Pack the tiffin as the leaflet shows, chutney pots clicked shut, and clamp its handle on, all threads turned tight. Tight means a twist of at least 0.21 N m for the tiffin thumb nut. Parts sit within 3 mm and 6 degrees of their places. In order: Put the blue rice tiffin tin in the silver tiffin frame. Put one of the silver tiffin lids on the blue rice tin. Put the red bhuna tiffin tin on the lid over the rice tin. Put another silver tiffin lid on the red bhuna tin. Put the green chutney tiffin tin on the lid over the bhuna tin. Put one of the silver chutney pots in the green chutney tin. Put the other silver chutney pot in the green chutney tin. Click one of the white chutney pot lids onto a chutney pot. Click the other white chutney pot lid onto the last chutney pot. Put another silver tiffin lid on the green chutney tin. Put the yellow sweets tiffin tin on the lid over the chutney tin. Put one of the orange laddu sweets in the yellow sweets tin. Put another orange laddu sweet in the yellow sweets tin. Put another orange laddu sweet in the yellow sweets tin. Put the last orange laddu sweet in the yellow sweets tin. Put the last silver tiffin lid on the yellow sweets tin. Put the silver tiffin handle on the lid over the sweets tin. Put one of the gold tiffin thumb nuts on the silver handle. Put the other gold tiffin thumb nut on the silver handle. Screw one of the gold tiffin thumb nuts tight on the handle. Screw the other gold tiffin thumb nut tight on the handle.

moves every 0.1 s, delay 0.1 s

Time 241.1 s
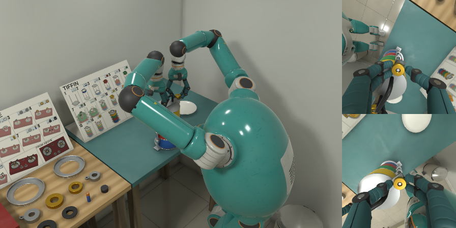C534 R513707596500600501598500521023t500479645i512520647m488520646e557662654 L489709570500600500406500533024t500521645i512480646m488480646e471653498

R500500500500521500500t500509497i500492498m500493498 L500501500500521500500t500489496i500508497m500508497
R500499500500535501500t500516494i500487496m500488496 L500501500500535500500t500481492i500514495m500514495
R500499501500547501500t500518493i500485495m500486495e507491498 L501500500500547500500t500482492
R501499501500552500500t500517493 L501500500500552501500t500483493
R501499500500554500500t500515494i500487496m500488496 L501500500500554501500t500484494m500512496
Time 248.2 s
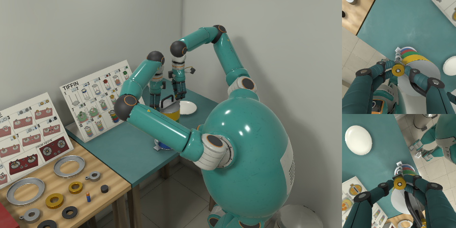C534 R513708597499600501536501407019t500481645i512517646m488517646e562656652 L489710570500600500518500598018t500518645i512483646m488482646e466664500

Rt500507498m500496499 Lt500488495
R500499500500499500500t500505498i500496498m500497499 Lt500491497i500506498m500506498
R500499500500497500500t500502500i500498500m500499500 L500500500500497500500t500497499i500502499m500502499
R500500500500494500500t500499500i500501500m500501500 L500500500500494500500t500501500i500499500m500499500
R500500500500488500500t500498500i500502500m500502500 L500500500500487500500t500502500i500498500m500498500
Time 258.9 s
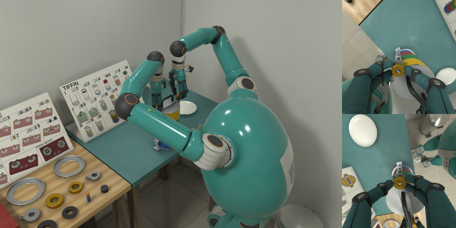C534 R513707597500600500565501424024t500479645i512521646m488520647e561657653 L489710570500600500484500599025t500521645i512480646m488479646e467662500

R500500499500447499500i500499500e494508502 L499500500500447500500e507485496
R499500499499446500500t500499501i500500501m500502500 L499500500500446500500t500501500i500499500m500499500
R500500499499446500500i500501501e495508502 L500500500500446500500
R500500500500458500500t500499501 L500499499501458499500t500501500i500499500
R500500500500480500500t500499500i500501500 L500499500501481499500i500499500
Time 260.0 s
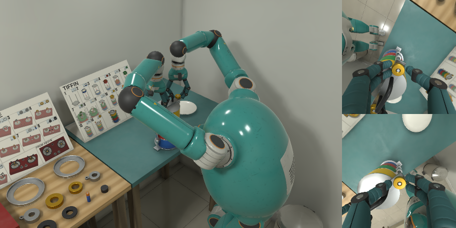C534 R513707596500600500597500522028t500477645i512522647m488522647e557663654 L489710570500600500405500531029t500523645i512478646m488478646e471654497

R500500500500512500500t500503499i500498499m500498499 L500500500500513500500
R500500500500521500500t500511496i500491497m500492497 L500500500500521500500i500502499m500501500
R500500500500535500500t500518493i500486495m500487495e505492498 L500500500499534500500t500490496i500508497m500507498
R500500501501547500500t500518492i500486495m500486495 L500500501499547500500t500483493i500513495m500513496
R501499501501552501500t500517493 L501500501500553501500t500482492i500513495m500513495
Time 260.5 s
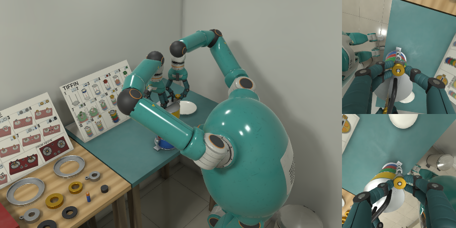C534 R513708596500600500599500487018t500482644i512518646m488517646e558661654 L489710570500600500422500562021t500519645i512482646m488481646e470656498

R501499501500554501500t500516494i500487496m500488496e508490497 L501500500500554501500t500482492i500514495m500514495
R501499501500554500500t500515494i500488496 L502500500500554500500
R501499500500551500500m500489496 L502500500500551500500t500483493i500513496m500513496e496510503
R501499500501531500500t500514495i500489497m500490497 L501500500500531500500i500512496m500512496
Rt500513495i500490497
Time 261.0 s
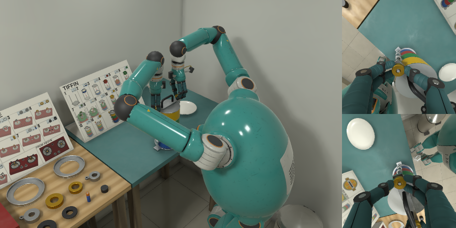C534 R513708597500600500543500410018t500482645i512517646m488517646e561656652 L489710570500600500510500599018t500518644i512484645m488483645e466664500

R500500500500502500500t500512495m500491497 L501500500500502500500t500485494i500511496m500511496
Rt500511496i500491497
Rt500510496i500492497m500492497 Lt500486495i500510497m500510497
Ri500493498m500493498
Rt500509497
Lt500487495i500510497m500509497
R501500501 Lt500488495i500509497
Rt500508497i500493498m500494498 Lt500489496m500508497
Li500508497
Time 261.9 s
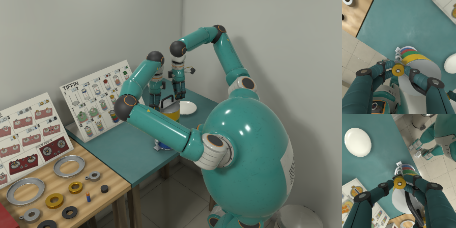C534 R513708597500600500534500406019t500481645i512518646m488517646e561656652 L489710570500600500520500598018t500518645i512483646m488482646e466664500

Ri500494498
Lt500490496
R501500500500498500500t500504499i500497499m500497499 L501500500500498500500t500495498i500504499m500504499
R501500500500496500500t500499500i500499500m500499500 L500500500500496500500t500499500i500500501m500500501
R501500500500491500500t500499500i500501500m500502500 L500500500500491500500t500501500i500498500m500498500
R500500500500484500500t500498500i500503500m500503500 L500500500500484500500t500502500i500497500m500497500
R500501500500473500500t500498500m500503500 L500501500500473500500
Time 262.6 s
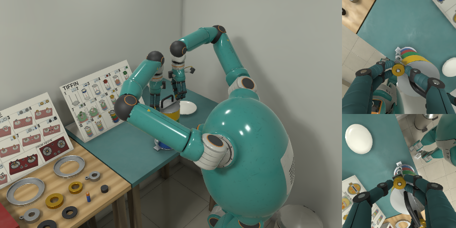C534 R513708597500600500544500410022t500480645i512519647m488519646e561656652 L489710570500600500509500600022t500520645i512482646m488480646e466663500

R500500500500459500500e497506502 L500500500500458500500t500501500
R500500500500449499500 L500500499500449500500m500501500
R500500499500447499500i500501500m500501500e495508502 L499500499501447500500m500501500e505484495
R499500499499447500500t500499500i500501500m500501500 L499499500501447499500t500501500i500499500
R500500499499446500500i500501500m500501500 L500499499500447499500
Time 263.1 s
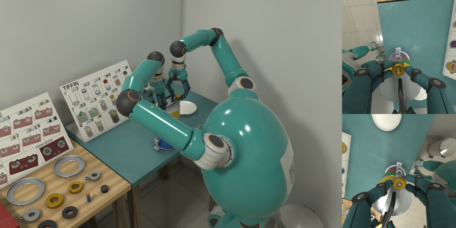C534 R513708596500600501597500474026t500478645i512521647m488521646e559660654 L489710570500600500430500572024t500521645i512480646m488480646e469658498

R500500499500458500500t500499500m500501500e496505501 L500500500500459500500t500501500i500498500m500499500
R500500500500480500500 L499500500500480500500t500501500
Lm500498500
L500501500
Lt500501500
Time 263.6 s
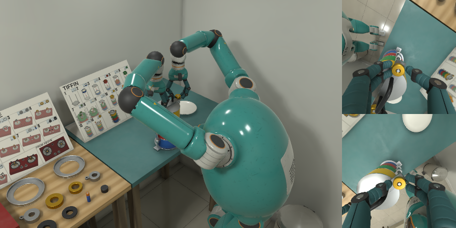C534 R513708596500600500597500523028t500477645i512522647m488522646e557663654 L489710570500600500405500531027t500523645i512478646m488478646e471654497

R500499500500502500500t500501500i500499500 L500499500500501500500t500496500i500504500m500504500
R500500500500504500500t500509497i500493498m500494498 L500500500500503500500
R500500500500509500500t500503500i500497500m500497500 L500500500500509500500i500504500
R500500500500516500500t500507498i500494499m500494499 L500500500500516500500t500496499i500503499
R500500500501527500500t500517493i500487496m500487496 L500500500500528500500t500487495i500510497m500509497
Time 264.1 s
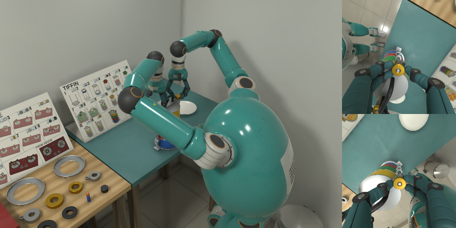C534 R513708596500600500599500512022t500480645i512519646m488519646e557662654 L489710570500600500409500541022t500520645i512481647m488481646e471654498

R500500501501542500500t500526487i500481492m500481492 L500501500500542501500t500479491i500516494m500515494
R500500501500551500500t500522489i500484493m500484493e507490497 L501500500500551501500t500482492i500513495m500514495
R500500501500553501500t500521491i500484494m500484495 L501500500499553501500t500484494i500512496e495511503
R501499501501554501500t500519492i500485494m500486495 L501500500499554500500t500485494i500510497m500512496
R501499500501554501500 L501500500500554500500t500486495i500509497m500511497
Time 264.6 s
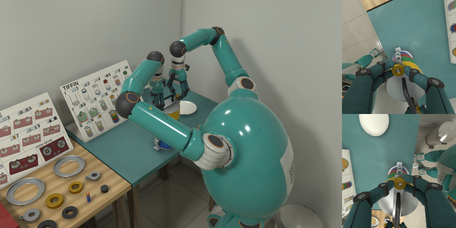C534 R513708597500600500574501433018t500482644i512517646m488517646e560658653 L489710570500600500471500596018t500518645i512483646m488483646e468660499

R501500500500541500500t500518493i500486495m500486495 L501500499500541500500t500487495m500510497
R500499500500520500500t500517493m500487495 L501500499500520501500t500488495i500508497m500509497
Ri500487496m500488496 Lt500489496i500507498m500508498
Rt500516494i500488496 Li500506498m500507498
Rt500515494m500489496 Lt500490496
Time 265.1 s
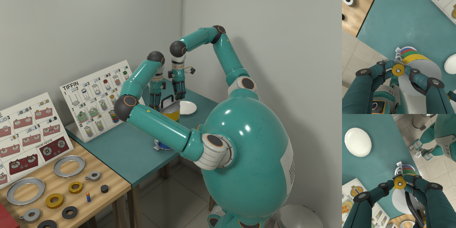C534 R513708597500600500534500406018t500482644i512518646m488517646e561656652 L489710570500600500519500598019t500519645i512483646m488483646e466664500

R500500500500499500500t500508497i500494498m500494498 L500500500500499499500t500495498i500503499m500504499
R500500500500497500500t500500499i500499500m500499500 L500500500500497499500t500499500i500501500m500501500
R500500500500491500500t500499500i500501500m500501500 L500500500500491500500t500501500i500499500m500499500
R500500500500484500500t500498500i500502500m500502500e500500500 L500500500500484500500t500502500i500497500m500497500
R500500500500472500500 L500501500500472500500t500502500
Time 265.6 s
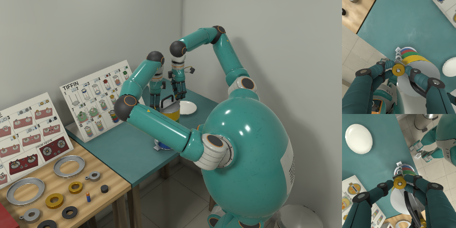C534 R513708597500600500544500410022t500480645i512519646m488519646e561657653 L489710570500600500509500600022t500521645i512482646m488481646e466664500

R500500499500458500500 L499500500500458500500
R500500499500449499500e495507502 L499500500500449500500e505485495
R500500499499447499500 L499500499501447500500t500501500i500498500m500499500
R500500499499447500500 L500499499501447500500m500499500
R500500500500446500500i500501500m500501500e494509502 L500499500500446499500t500501500m500499500
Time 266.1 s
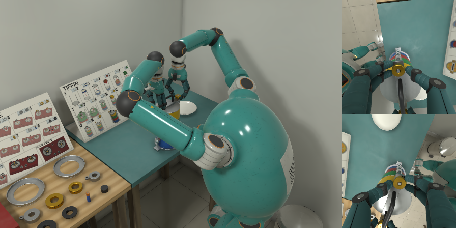C534 R513708596500600500597500474024t500479645i512520646m488520646e559660654 L489710570500600500431500572026t500522645i512479646m488479646e469658498

R500500500500458500500 L500500500500458499500m500499500
R500500500500480500500t500499500 L500500500500480500500
Ri500501500m500501500 Li500499500
hold
Rt500499500i500501500
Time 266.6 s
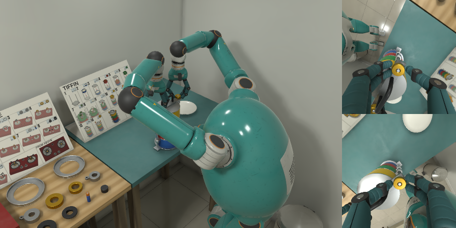C534 R513708596500600501597500523026t500478645i512521646m488521646e557663654 L489710570500600500405500531028t500523645i512478646m488478646e471654498

R500500499500502500500i500500501 L500500500500502500500t500496500i500504500m500505500
R500500499500504500500t500507498i500494498m500494499 L500500499500504500500
R500500500500509500500t500502501i500497500m500498501 L500500499500509500500m500504500
R500500500500516500500t500502501i500497500m500497501 L500500500500516500500t500496498m500503499
R500500500500527500500t500508497i500493498m500494498e504493498 L500500500500527500500t500489496i500506498m500507497
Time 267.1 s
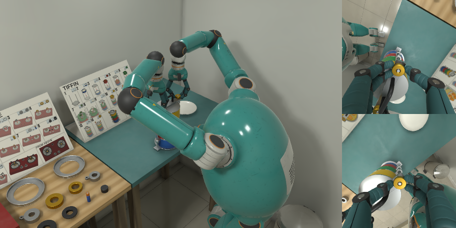C534 R513708596500600501599500512022t500480645i512519646m488519646e557663654 L489710570500600500409500541022t500520646i512481646m488481647e470655497

R500500501500542500500t500520491i500484494m500485494 L500500500500542500500t500487495i500508497m500509497
R500500501500551501500t500522489i500483493m500483493 L501500500500551501500t500489496m500508497e495510502
R500499501501553501500t500518492i500486495m500487495 L501500500500553501500i500506498m500509497
R501499501501554500500i500485495m500486495e506489496 L501500500499554501500t500488496i500506498
R501499500500554500500t500516493i500486495m500487495 L501500500499554500500t500489496
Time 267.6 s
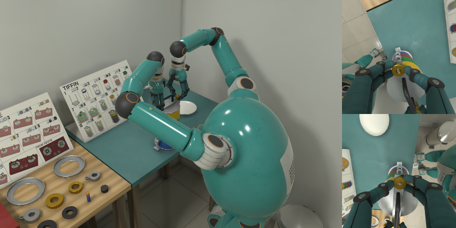C534 R513708596500600501575501433018t500482644i512517646m488517646e559659653 L489710570500600500471500596019t500519645i512483645m488482646e468660499

R501499500500542501500t500516494i500487496m500488496 L501500500500541500500t500488495m500509497
R501499500500520501500t500515494 L501500499500520500500t500486495i500507498m500510497
Rt500513495i500489497m500491497 Lt500488496i500506498m500509497
Rt500509497i500492498m500494498 Lt500490497i500505499m500507498
Ri500493498 Lt500488496m500508498
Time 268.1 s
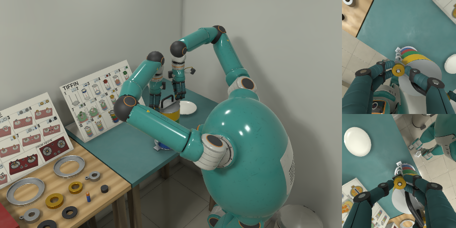C534 R513708597499600500534500406018t500482644i512517646m488517646e561656653 L489710570500600500520500598019t500519645i512483645m488483646e466664500

R500499500500498500500t500505498i500496499m500497499 L501500499500498500500t500494498i500503499m500504499
R500500500500496500500t500501500i500499500m500499500 L501500499500496500500t500499500i500500499m500501500
R500500500500491500500t500499500i500501500m500501500 L500500499500491500500t500501500i500499500m500499500
R500500499500484499500t500498500i500502500m500502500e499499499 L500500500500483500500t500502500i500497500m500497500
R500500499500473499500 L500500500500471500500
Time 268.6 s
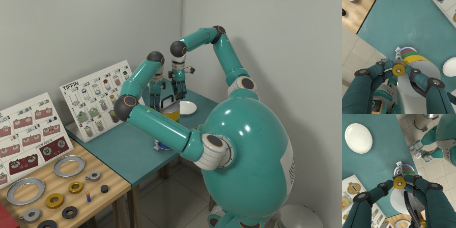C534 R513708597500600500544500410022t500480645i512519647m488518646e561657653 L489710570500600500510500600022t500521646i512482645m488482646e466664500

R500500499500458500500 L500500500500458500500e505488496
R500500499500449500500m500501500 L499500500500450499500
R500500499500447500500 L499500499501447499500
R499501499500446499500e494509503 L499500499501446500500t500501500m500499500
R500500500500446499500 L500499499500446500500i500499501e508485497
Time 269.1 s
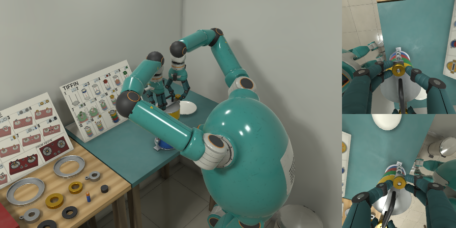C534 R513708596500600500597500475024t500479645i512520647m488520646e558660654 L489710570500600501430500572025t500522645i512480646m488479646e468659498

R500499500499460500500i500501500m500501500 L501499500500459499500m500499500
R500500500500480500500 L500499500500480500500t500501500i500498501m500499500
R500500500 L499500500500495500500
R500500499500500500500
hold
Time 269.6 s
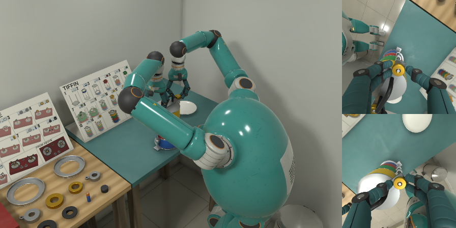C534 R513708596500600501597500523025t500479645i512521647m488521646e556663654 L489710570500600500405500531028t500523645i512478647m488478646e471654497

R500500500500502500500t500501500i500498499m500499500 L500500500500502500500t500499500i500501500
R500500501500504500500t500511497i500490497m500491498 L500500501500504500500t500491497i500507498m500506498
R500500501500509500500t500502500i500497500m500498500 L500500501500509500500t500497500i500504500m500503500
R500500500500516500500t500512496i500490497m500491497 L500500500500516500500t500492498i500506499m500506499
R500500500500527500500t500522490i500483494m500484494 L500500500500527500500t500484493i500513495m500513496
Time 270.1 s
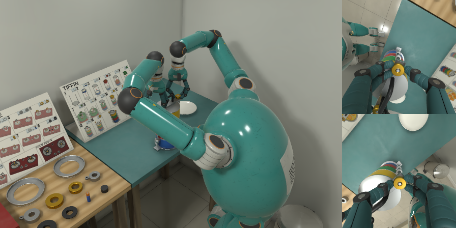C534 R513708596500600501599500512021t500480645i512519646m488519646e557663654 L489710570500600500409500541022t500520645i512481646m488480646e470655497

R500500501500542501500i500482493e506492498 L500501500500542501500t500476488i500519492m500519493
R500500501501551501500t500520491 L501500501500551501500t500480491i500515494m500515494
R501499501501553500500t500518493i500484495m500488496e507490498 L501500500499553501500
R501499501500554500500t500516493i500486495m500489496 L501500500499554501500t500483493i500513495m500513495
R501500501500554501500t500515494i500487496m500490497e507490497 L501500500500553500500i500512496m500513496e495509503
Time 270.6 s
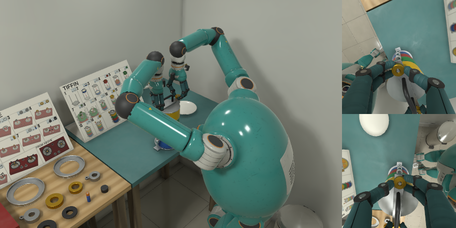C534 R513708596500600501574500433018t500482644i512518646m488517646e559659653 L489710570500600500472500596018t500518644i512483645m488483645e467661499

R501500500500541501500t500514495i500488496m500491497 L500500500500541500500t500484494m500512496
R501499500500519500500t500512495i500489496m500492497 L500500500500520500500
R500500500500505500500t500512496i500490497m500493498 Lt500485494i500511496m500511496
R500500500t500511496i500491497m500494498
Rt500510496 Lt500486495i500510497m500510497
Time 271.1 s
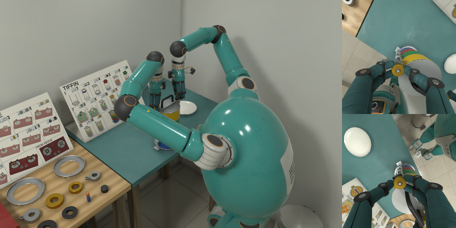C534 R513708597500600500534500406019t500482645i512518646m488517646e561656652 L489710570501600500519500598018t500518644i512483646m488482646e466664500

R500500500500498500500t500505498i500495499m500497499 L500500499500499501500t500493498i500505499m500505499
R500500500500496500500t500501500i500499500m500499500 L500500499500496500500t500499500i500501500m500501500
R500500500500491500500t500499500i500501500m500501500 L500501500500491500500t500501500i500499500m500499500
R500500500500484500500t500498500i500503500m500503500 L499501500500484500500t500502500i500497500m500497500
R500500500500473499500t500498500 L499500500500473500500
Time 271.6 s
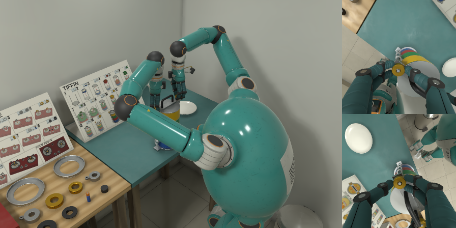C534 R513708596500600500544500410022t500480645i512520647m488518646e561656653 L489710570500600500509500600021t500520645i512482646m488481646e466663500

R500500500500458499500e496505501 L500500500500458500500
R500500499500449500500m500501500 L500500500501449499500t500500499
R500500499500447500500t500499500m500501500 L499500499501447499500m500501500e506486495
R500500499500446500500m500501500 L500499499500446500500
R500500499499447500500t500499500i500501500m500501500 L500499500500447500500
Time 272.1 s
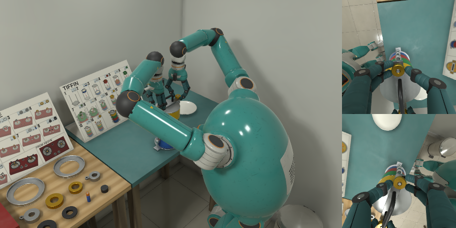C534 R513708596500600501597501475026t500478645i512521647m488521646e559660654 L489710570500600500430500571024t500521644i512480646m488479646e468659498

R500501500499459499500t500499500m500501500e496508502 L500501500500459499500i500499500m500500499
R500500500500481500500t500499500m500501500 L500500500500481500500m500499500
R500500500501495500500 L500500499500495500500m500499500
R500499500 L500499500
Lt500501501i500499500
